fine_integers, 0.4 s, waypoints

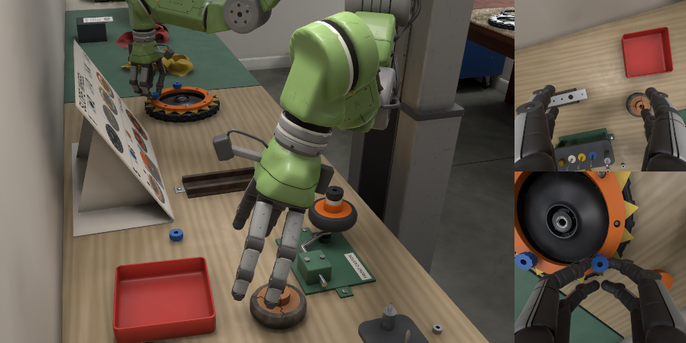R 413 -476 876, -1 0 -100, 68 74 0, 20, tips 18 -18 147, 18 18 147, -18 8 143, -18 -9 143. L 399 527 1030, 32 -1 -95, -26 -96 -8, 126, tips 18 74 147, 18 -74 147, -18 -74 147, -18 74 147. Base. Camera 556 1039 1438, -26 -84 -48, -96 29 1
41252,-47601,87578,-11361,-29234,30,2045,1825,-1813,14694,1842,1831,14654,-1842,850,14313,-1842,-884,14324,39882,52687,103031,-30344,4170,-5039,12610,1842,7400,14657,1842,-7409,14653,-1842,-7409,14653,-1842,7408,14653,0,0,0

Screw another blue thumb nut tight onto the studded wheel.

39885,-48156,87554,-22712,-21652,81,544,1824,-621,14289,1842,177,14075,-1842,328,14129,-1842,-399,14145,39918,52692,103018,-30344,4171,-5022,12610,1842,7402,14656,1842,-7410,14652,-1842,-7409,14653,-1842,7410,14652,5,-2,1
